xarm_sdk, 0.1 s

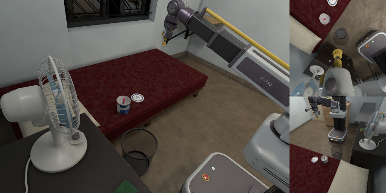R 744 77 626, 13 1 -99, -61 -79 -9, 40. Camera 168 816 975, 52 -59 -62, -67 -73 14
arm.set_servo_cartesian([744.0, 77.4, 626.1, -174.8, -5.3, -38.3])
arm.set_gripper_position(850)

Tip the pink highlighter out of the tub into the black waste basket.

arm.set_servo_cartesian([744.1, 77.6, 616.0, -174.8, -5.3, -38.3])
